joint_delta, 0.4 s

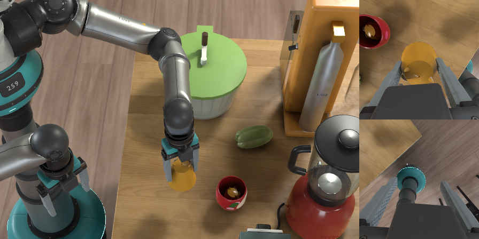R joints 98 31 -83 100 -81 100 -110, 397 -68 282, 0 0 -100, 0 -100 0, 80. L joints 58 45 -52 95 67 -100 22, 454 216 146, 8 -2 -100, -29 -96 0, 60. Torso joints 388. Camera 995 -283 1418, -43 39 -82, 67 74 0

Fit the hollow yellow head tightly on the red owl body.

R500500500500500500499500 L573449493223475546294497
